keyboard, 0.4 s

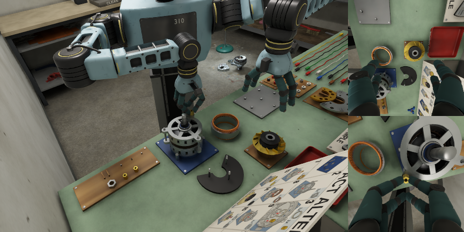R 11 491 614, 0 100 0, -94 0 -34, 5, tips 19 -11 129, 19 11 130, -19 4 127, -19 -4 127. L 232 391 525, 0 100 0, 59 0 -81, 110, tips 19 63 131, 19 -63 131, -19 -63 131, -19 63 132. Base. Camera 611, -6 65 76, 100 9 0

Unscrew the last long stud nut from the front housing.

R> a8 s11 q41 x5 thumb 0 -15 14 index 0 18 26 middle 0 17 22 ring 0 -17 22 L> x1
